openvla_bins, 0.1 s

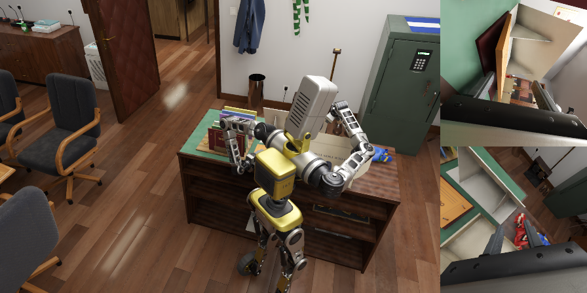R 647 -166 1833, 8 19 98, 71 -70 8, 42. L 259 64 1990, 74 -37 57, 4 -81 -58, 80. Base. Camera 2170, -2 -78 -63

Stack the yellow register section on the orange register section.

128 128 128 128 128 128 97 124 125 122 127 127 129 185 128 128 128
